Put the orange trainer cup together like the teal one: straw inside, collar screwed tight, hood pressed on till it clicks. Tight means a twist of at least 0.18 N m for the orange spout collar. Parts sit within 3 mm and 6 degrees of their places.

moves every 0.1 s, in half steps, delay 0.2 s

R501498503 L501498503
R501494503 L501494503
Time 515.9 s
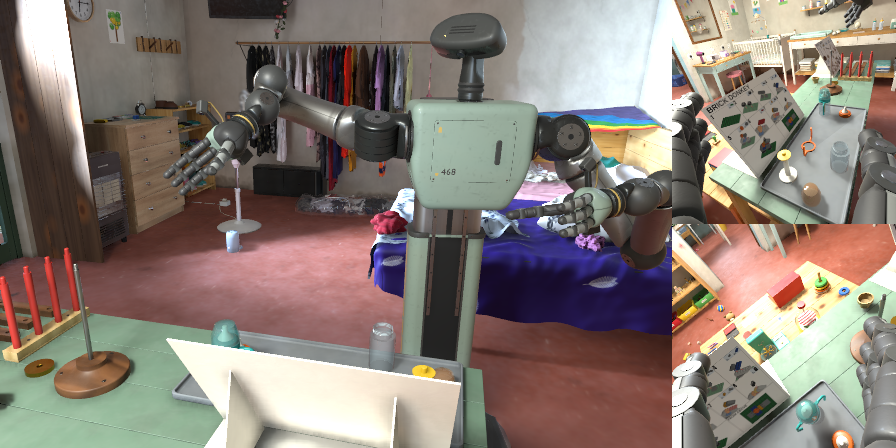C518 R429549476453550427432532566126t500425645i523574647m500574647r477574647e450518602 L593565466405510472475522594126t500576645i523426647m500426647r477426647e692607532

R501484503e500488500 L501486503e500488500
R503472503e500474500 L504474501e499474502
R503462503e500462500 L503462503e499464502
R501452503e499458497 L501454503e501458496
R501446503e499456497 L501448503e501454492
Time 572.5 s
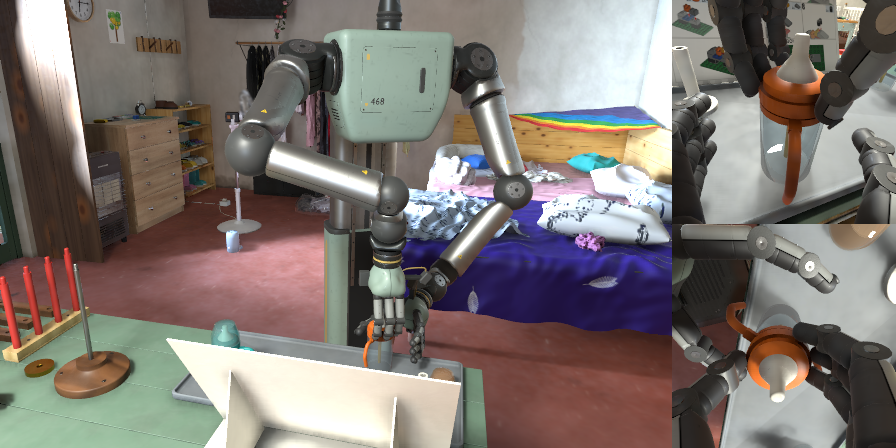C518 R525632480500600500511500401054t500458645i523516646m500531646r477525647e456537480 L528643487443518420418500558113t500567645i523435647m500436647r477434647e618575560

R501490503t500495500i500507500m500505500r500506500 L555482553506496500500t500494500i500511500m500511500r500511500e559480524
R499478502t500492500i500517501m500509500r500514500e502478490 L564478541515488499500t500494500i500511500m500510500r500511500e566472523
R500460500t500489500i500523501m500512500r500519499e501454479 L572472519528478500500t500494500i500504500m500504500r500505500e573462517
R498446499t500488500i500524501m500513500r500518499e501442475 L577472499539468498500t500493499i500505500m500504500r500505500e570456512
R486444491t500489500i500520500m500512500r500514500e491440479 L569474477546458498500t500491499e552462503
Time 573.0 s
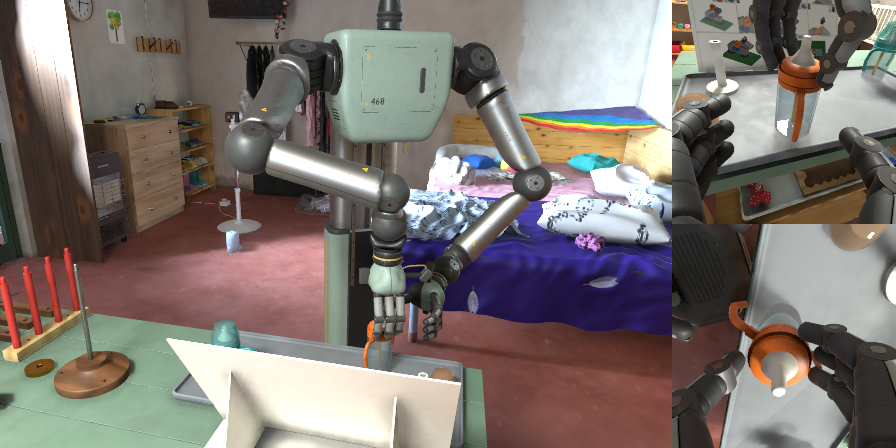C518 R525629480500600500512500401065t500454645i523527646m500537646r477534647e456532478 L543638500449525418415496552088t500557646i523451647m500451647r477450647e636568567

R469454480t500493500r500508500e475440486 L555478461548452497500t500499500m500503500r500503500e527474491
R444474462t500497500e453454499 L535486451546448496500t500502500i500501500m500501500r500501500e497494475
R424492446t500500499e437472513 L515494444545444494500t500499500e467512464
R413506437t500502500e432484521 L493500433543442493500t500498500r500501500e428538464
R414512438t500503500e440488522 L479506426538440491500t500490500i500504500m500504500r500505500e387562477
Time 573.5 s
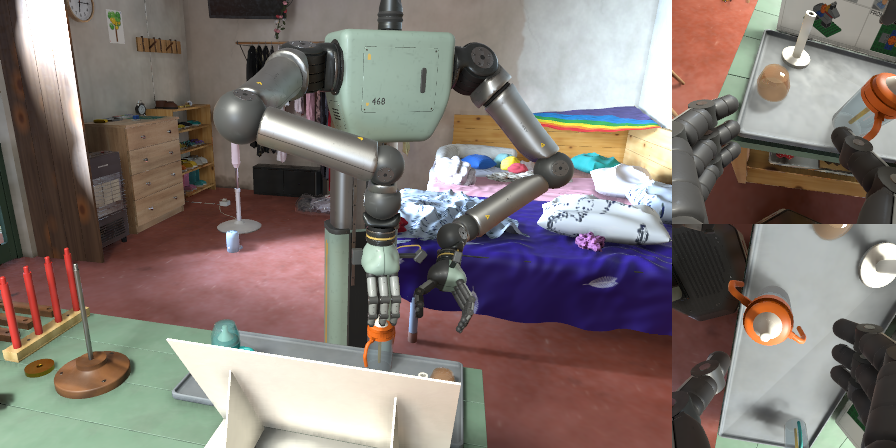C518 R517619473500600500512500401089t500443645i523550647m500550647r477550647e447519476 L559634491484561423402484507081t500553645i523454647m500454647r477454647e639564563

R431512450e457492518 L467514430531444490500t500498500i500501500m500500499r500501500e358564470
R451506465t500503500e472494511 L459518440527450491500t500496500i500501500m500501500r500501500e354540451
R475502482t500503500 L466514455518464492500t500500499i500498500m500498500r500498500e386514451
R493500495 L476508472510478495500e425502465
L492504488505490498500t500501500
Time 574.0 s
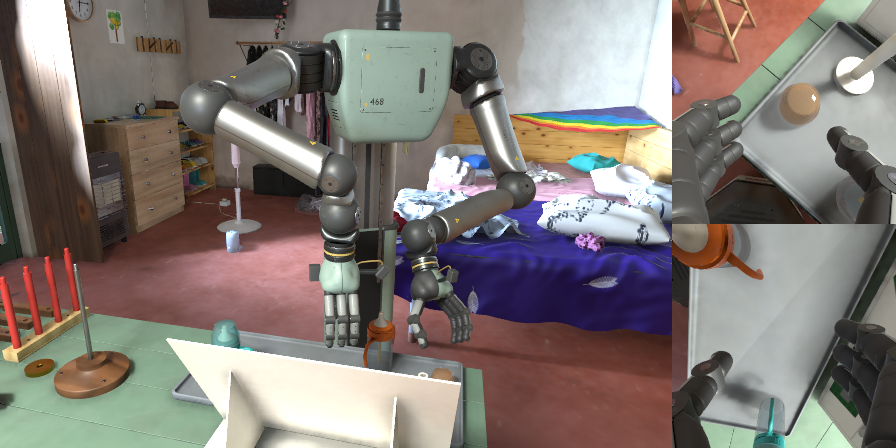C518 R498621459500600500512500401087t500446645i523550646m500550647r477550647e436517481 L552638473523582447411496455074t500547645i523456647m500455647r477456647e607575552

hold
hold
hold
hold
hold
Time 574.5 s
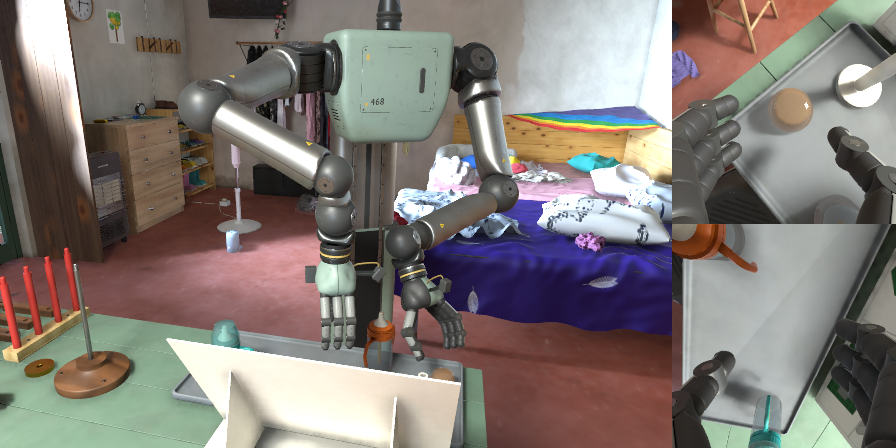C518 R498621459500600500512500401085t500447645i523550646m500550647r477550647e436517481 L551639470528583452414500449076t500548645i523454647m500454647r477455647e603575550

L499500502
R501498503
hold
L502498501
hold
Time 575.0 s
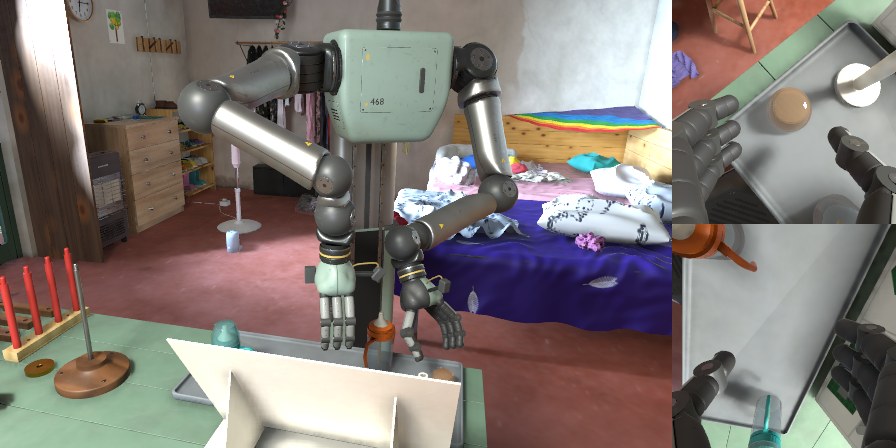C518 R498622459500600500512500401085t500448645i523550646m500550647r477550647e436517481 L550639470528583452414500449076t500548645i523454647m500454647r477455647e602575550

hold
L502502501t500496500i500503500m500503500r500503500
L503506497t500495500i500505500m500505500r500505500
L505514493
L507524488t500496500i500505500m500505500r500505500
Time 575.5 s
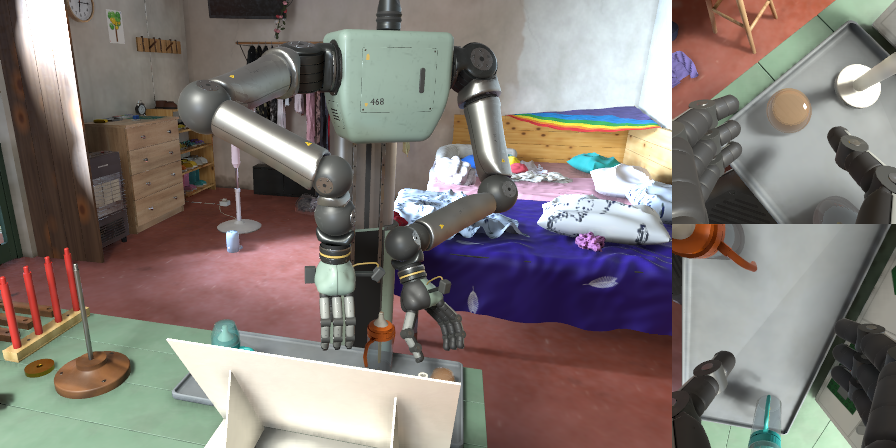C518 R498622459500600500512500401085t500448645i523550646m500550647r477550647e436517481 L551640469528583452414500449072t500546645i523456647m500456647r477456647e602575550

L509532482t500496500i500505500m500505500r500505500
L510534480t500496500i500505500m500505500r500505500
L510532485t500495500i500505500m500505500r500505500
L511528489t500495500i500505500m500505500r500505500
L507518492t500495500i500505500m500505500r500505500
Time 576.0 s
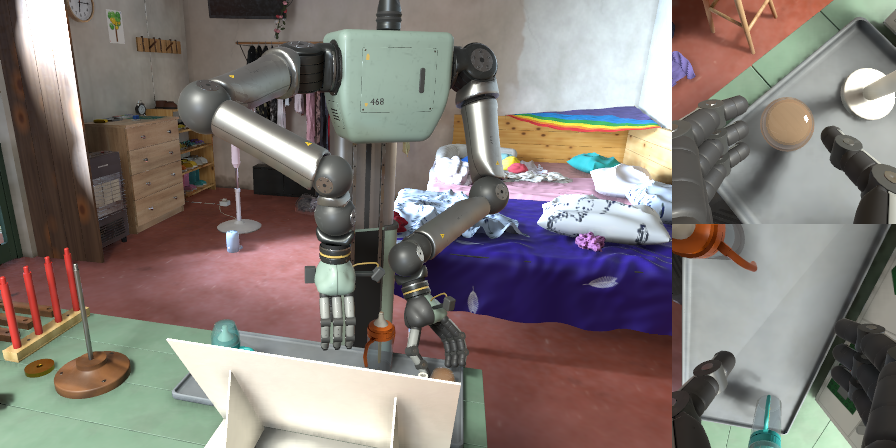C518 R498622459500600500512500401085t500448645i523550646m500550647r477550647e436517481 L553648464528583452414500449060t500541645i523463647m500463647r477463647e596577553

L505510498t500495500i500505500m500505500r500505500
Lt500495500i500505500m500505500r500505500
L502500501t500495500i500505500m500505500r500505500
Lt500500499i500505500m500501500r500505500
L501498503i500506500r500505500
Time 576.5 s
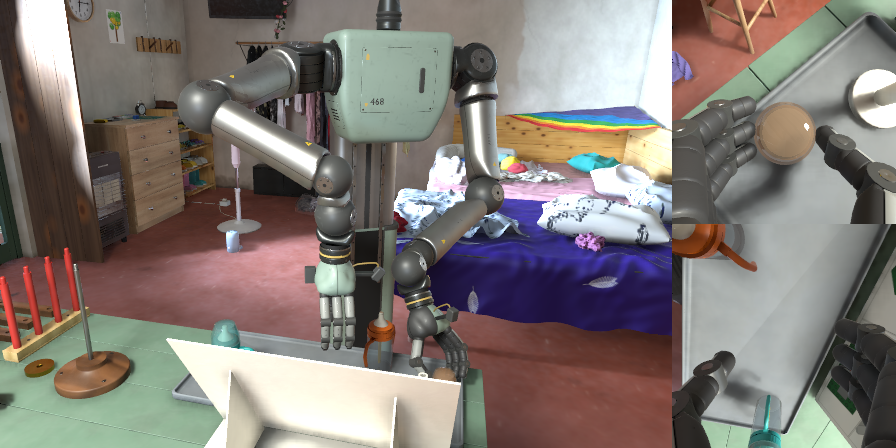C518 R498622459500600500512500401085t500448645i523550646m500550647r477550647e436517481 L554651463528583452414500449049t500535645i523469647m500468647r477470647e595577553

Lt500501500i500506500r500505500
Li500506500r500500499
Li500506500r500499500
Li500506500
Li500506500
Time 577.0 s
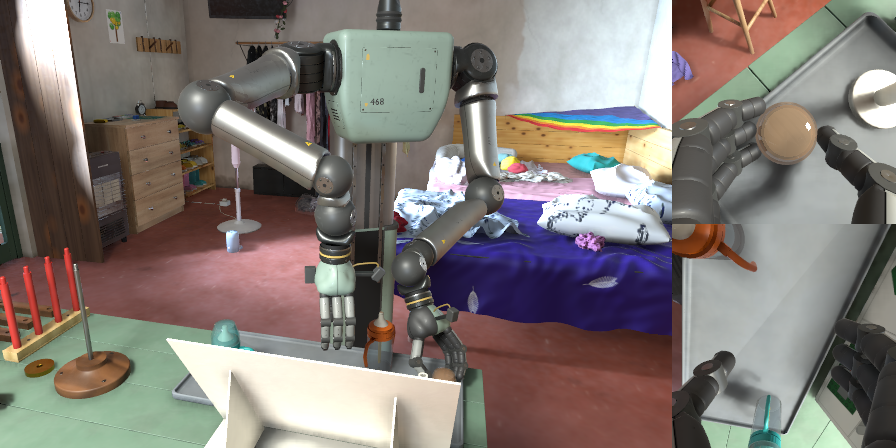C518 R498622459500600500512500401085t500448645i523550646m500550647r477550647e436517481 L554651463528583452414500449051t500537645i523478647m500468647r477472647e595577553

Li500506500
Li500501500r500501500
Lt500493499i500503499m500504499r500504499
Lt500486497i500506497m500507498r500507498
Lt500482496i500509497m500509498r500509498
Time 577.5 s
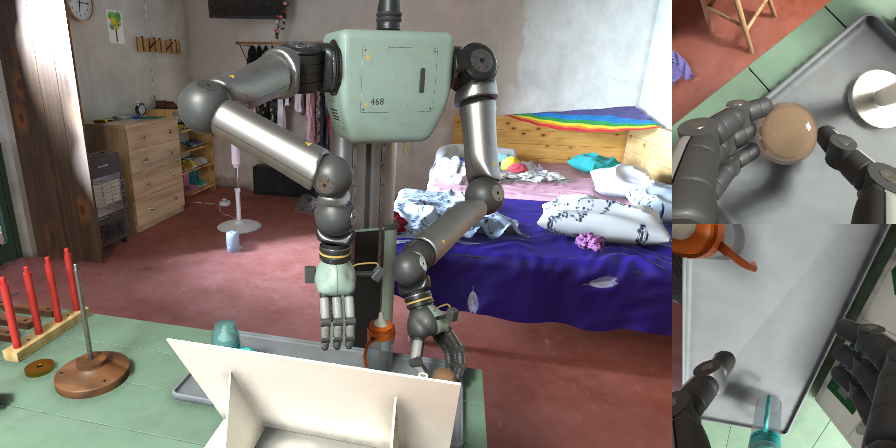C518 R498622459500600500512500401085t500448645i523550646m500550647r477550647e436517481 L554651463528583452414500449050t500537645i523481647m500469647r477473647e595577553

Li500508497
Lt500483496i500509497m500509498r500509498
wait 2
L501496503
L499486502
L498472499500502500500
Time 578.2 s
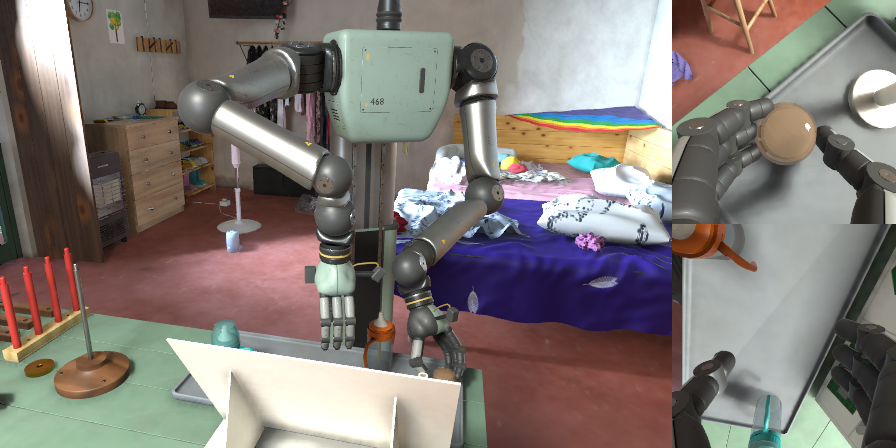C518 R498622459500600500512500401085t500448645i523550646m500550647r477550647e436517481 L554651463528583452414500449047t500535645i523483646m500470646r477474646e595577553

L483452494500510500500
L466436489502518501500
L444422485506530502500e501492485
L427416485507542503500e493496491
L424418497506552502500
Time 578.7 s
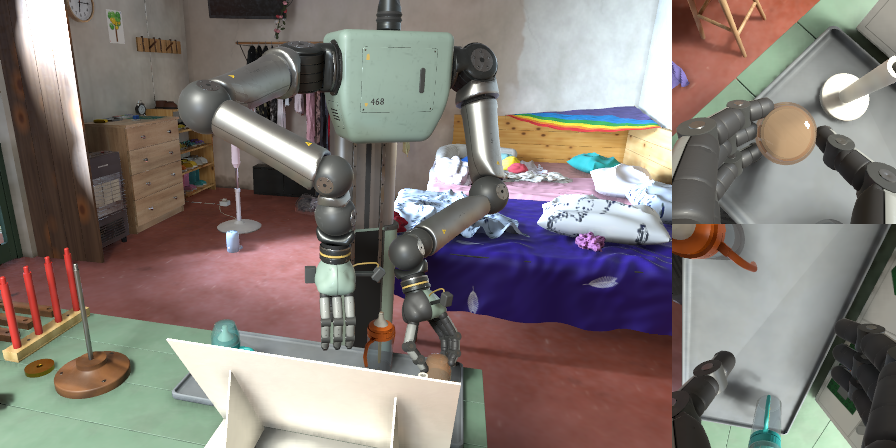C518 R498622459500600500512500401085t500448645i523550646m500550647r477550647e436517481 L546637460521584450408500462047t500535645i523483646m500470646r477474646e597576551

L430426516504556501500
L441434538501556503500
L453444557497556503500
L468460573495556502500
L478472581495550502500
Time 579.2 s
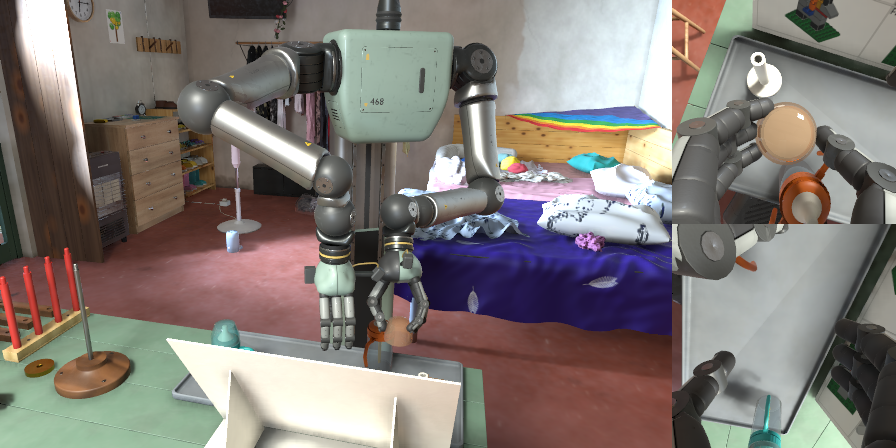C518 R498622459500600500512500401085t500448645i523550646m500550647r477550647e436517481 L527618466493585448401499512047t500535645i523483646m500470646r477474646e596580559

L490492573495538502500
L495512558496528500500e520510555
L500526534496516500500
L501530513
L500524504
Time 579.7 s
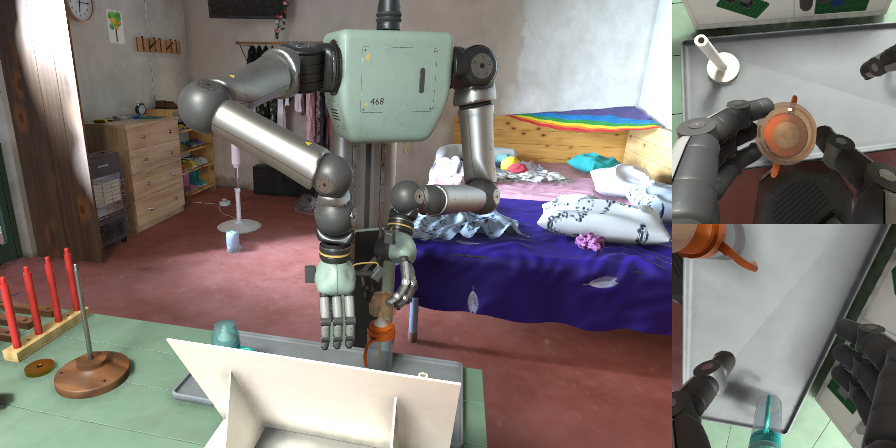C518 R498621459500600500512500401085t500448645i523550646m500550647r477550647e436517481 L524618482476583449410500544047t500535645i523483646m500470646r477474646e601584575

L501514503
L501506503
hold
hold
L501498503
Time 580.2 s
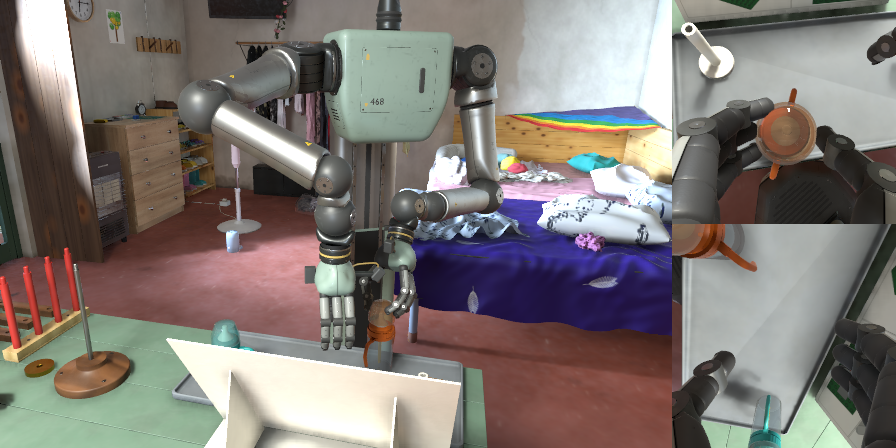C518 R498622459500600500512500401085t500448645i523550646m500550647r477550647e436517481 L524622483475583449410500544047t500535645i523483646m500470646r477474646e602583575

hold
hold
L500498504
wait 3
L502500501t500475493i500513496m500513498r500513497
L500504500t500470490i500515494m500516496r500515495
L500510500502500501500i500515494r500516495
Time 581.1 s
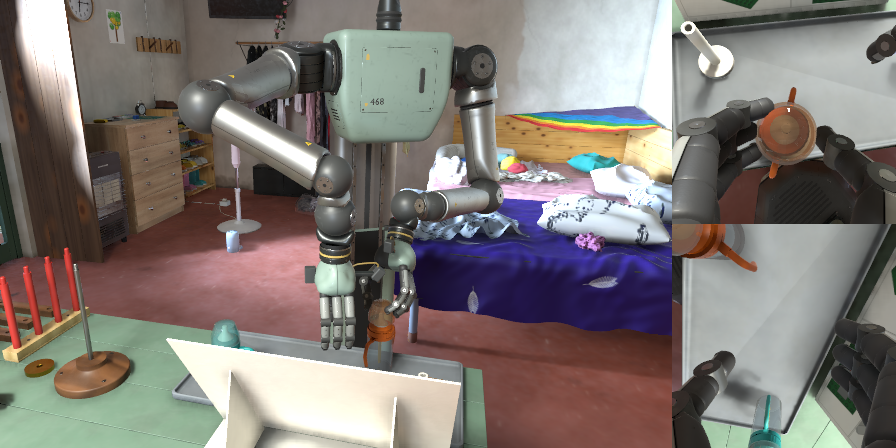C518 R498622459500600500512500401085t500448645i523550646m500550647r477550647e436517481 L524622483475583449410500544046t500535645i523483646m500470646r477474646e602583575

L501516498t500469489i500515494m500516496
L500518500
L502518501
L503520503
L503522503
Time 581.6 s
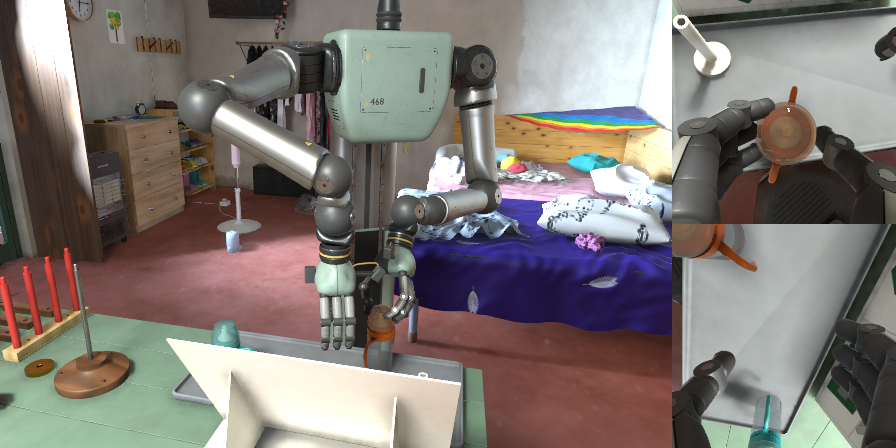C518 R498622459500600500512500401085t500448645i523550646m500550647r477550647e436517481 L523626482475583450410499544045t500534644i523483646m500471646r477475646e601584576

L503528503
L501532503
L501532503
L503530503
L503522503
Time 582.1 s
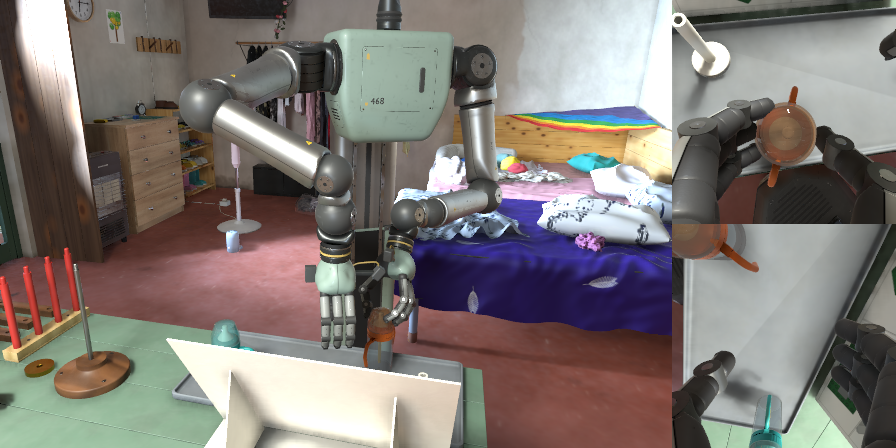C518 R498621459500600500512500401085t500448645i523550646m500550647r477550647e436517481 L523626482474582449410499544045t500534644i523483646m500470646r477474645e601583575

L503512503
L503506503
L503504503
hold
L502504505
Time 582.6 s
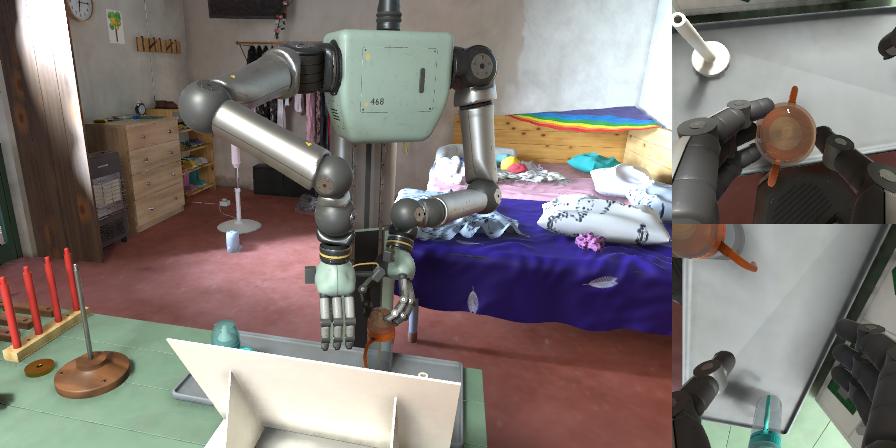C518 R498622459500600500512500401085t500448645i523550646m500550647r477550647e436517481 L523626482475583450410499544045t500534644i523483646m500471646r477474646e601584576

hold
L503504503
Lt500473492i500514495m500515497r500515497
L503500503t500479495i500511497m500512498r500511498
L503496503t500484497i500508498m500509499r500508499
L501494503t500487498i500507498m500508499r500507499
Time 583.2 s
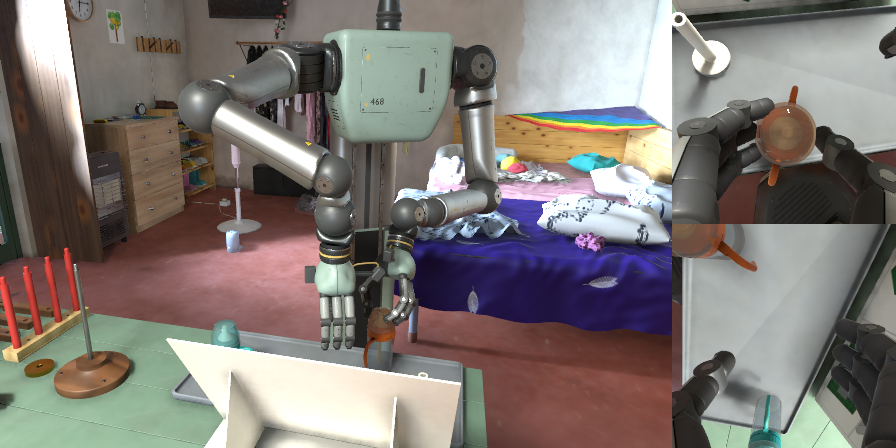C518 R498621459500600500512500401085t500448645i523550646m500550647r477550647e436517481 L523626482475583450410499544045t500534644i523483646m500471646r477474646e601584576

L501492503t500489498i500506498m500506499r500506499
L501492503t500491499i500505498m500505499r500505499
Lt500492499i500504499r500504499
Lt500493499m500504499
Lt500493499i500503499r500503499
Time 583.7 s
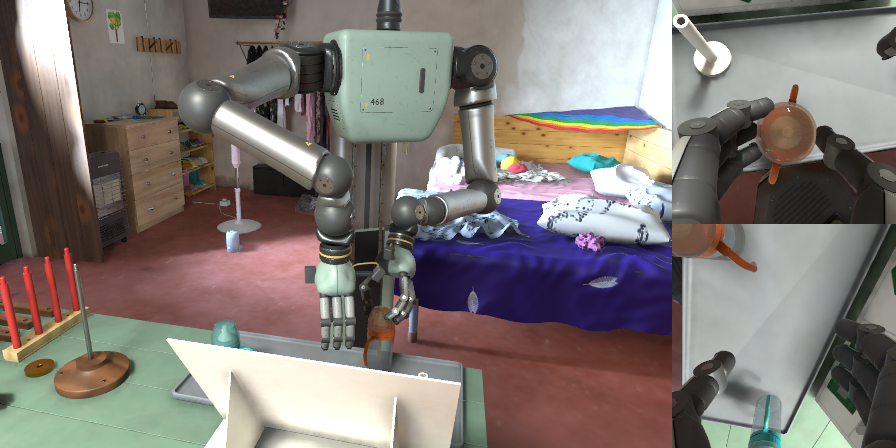C518 R498622459500600500512500401085t500448645i523550646m500550647r477550647e436517481 L524625482475583450410499544047t500535645i523483647m500470647r477474647e601584576

Lm500503499
Lt500494499
L501500503
L501504503i500503499m500503500
L501506503
L501504503r500503500
hold
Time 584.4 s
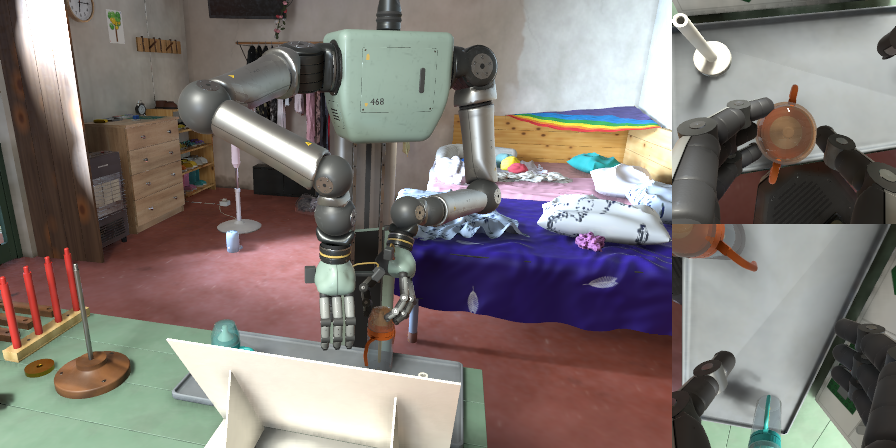C518 R498622459500600500512500401085t500448645i523550646m500550647r477550647e436517481 L524626482475583450410499544048t500535645i523482647m500470647r477474646e601584576

hold
L501502503t500497500i500501500m500502500r500501500
L501502503500502500500t500501500i500501500m500501500r500500499
Li500499500m500499500r500499500
L500502504500500500500t500501500
Lt500501500i500498500m500498500r500498500
Li500498500m500498500
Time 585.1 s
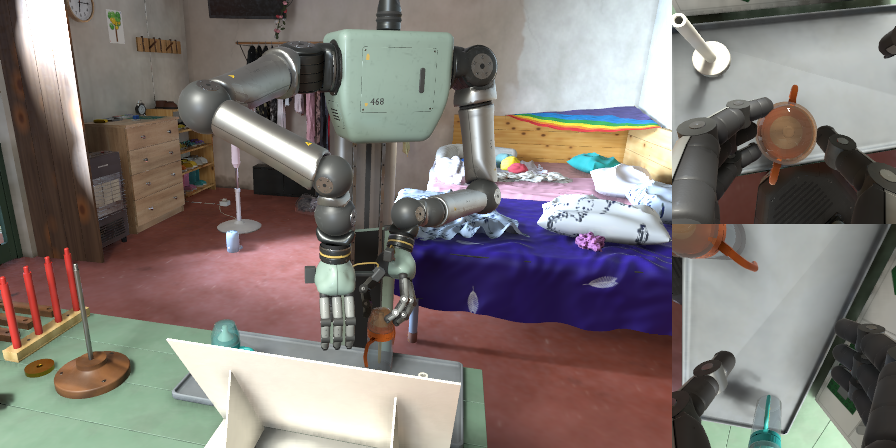C518 R498622459500600500512500401085t500448645i523550646m500550647r477550647e436517481 L524626482475583450410499544050t500537645i523482647m500469647r477473646e601584576

L503496508t500505500i500494500m500494500r500494500e506498496
L507486511t500510500i500486499m500492500r500489500e509498499
L510470519t500512500i500480499m500490500r500486500e507500511
L513458528t500512500i500478500m500489500r500486500
L516444536t500512500i500481500m500488500r500487500
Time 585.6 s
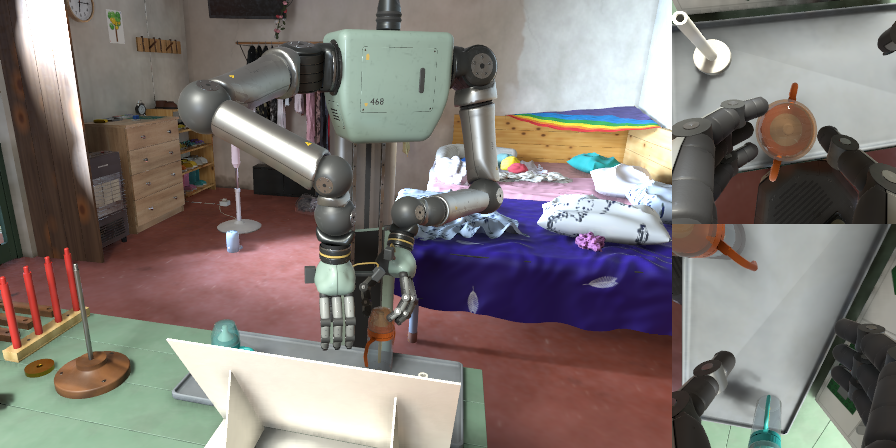C518 R498622459500600500512500401085t500448645i523550646m500550647r477550647e436517481 L524624483475583450410499544061t500542645i523473647m500463647r477466647e603584577

L519436539i500487500r500490500
L518438537t500505500
L515448534t500501500
L512462524t500499500
L509476516t500498500i500499500
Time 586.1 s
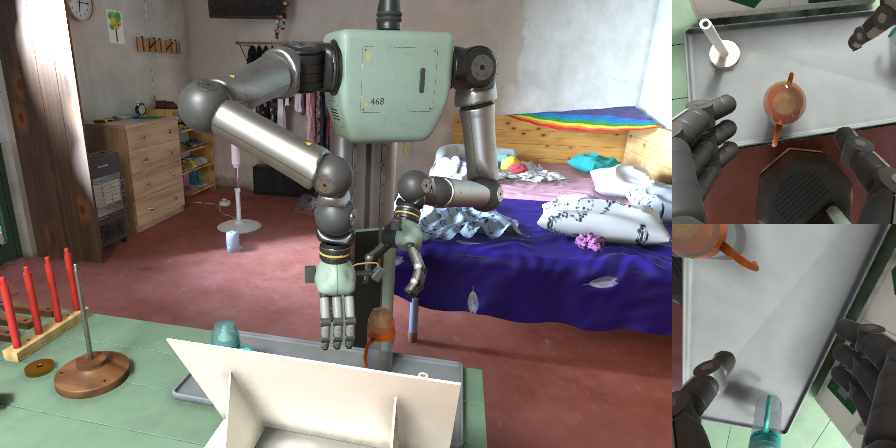C518 R498621459500600500512500401085t500448645i523550646m500550647r477550647e436517481 L529609492475583450410499544087t500555645i523451647m500450647r477450647e604584585

L503488508t500498500
hold
hold
hold
hold
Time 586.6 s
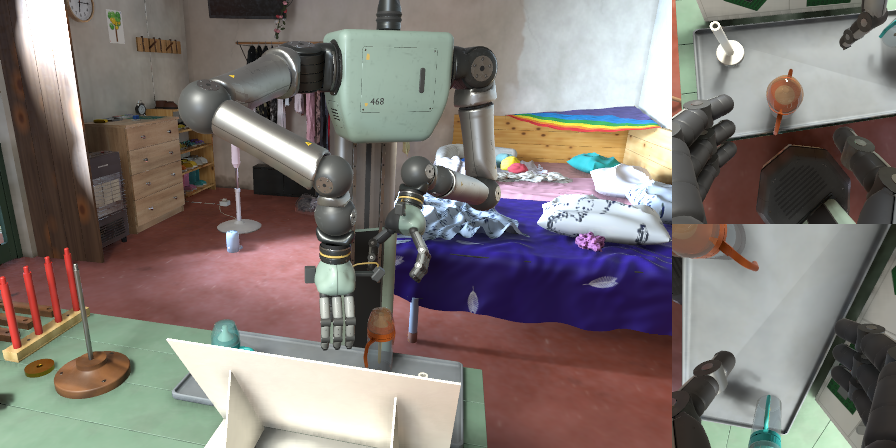C518 R498622459500600500512500401085t500448645i523550646m500550647r477550647e436517481 L530605495475583450410499544085t500553645i523450647m500450647r477450647e604584586

hold
hold
hold
hold
hold
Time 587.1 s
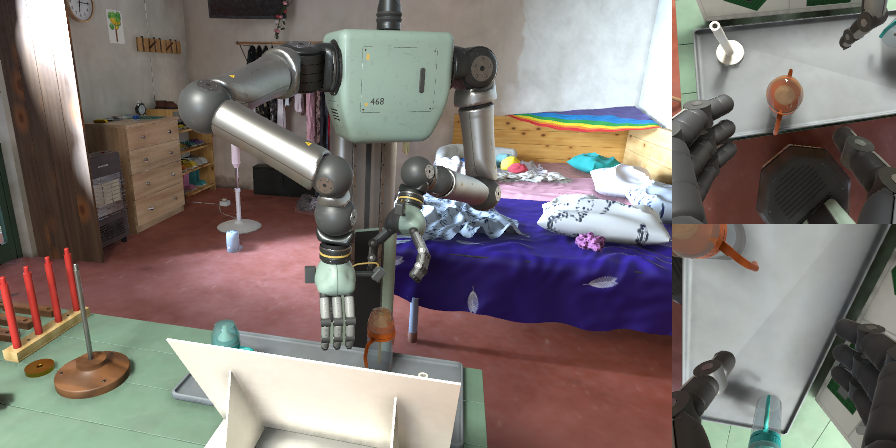C518 R498622459500600500512500401085t500448645i523550646m500550647r477550647e436517481 L530605495475583450410499544085t500553645i523450647m500450647r477450647e604584586

hold
hold
hold
hold
hold
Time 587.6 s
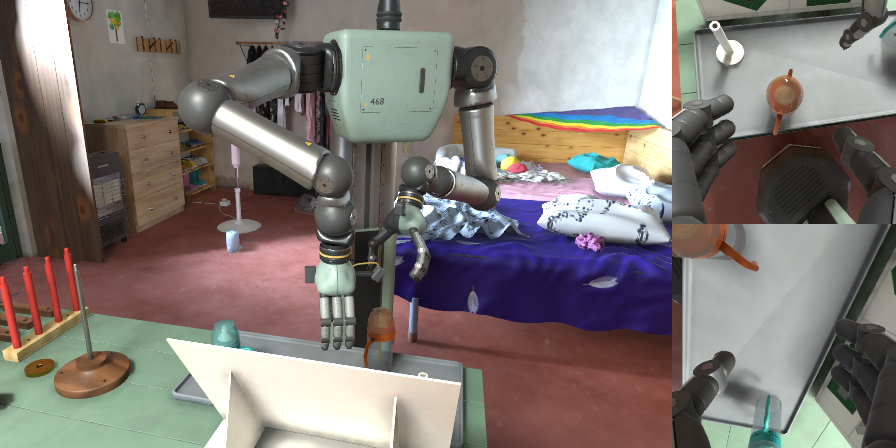C518 R498622459500600500512500401085t500448645i523550646m500550647r477550647e436517481 L530605495475583450410499544085t500553645i523450647m500450647r477450647e604584586

done
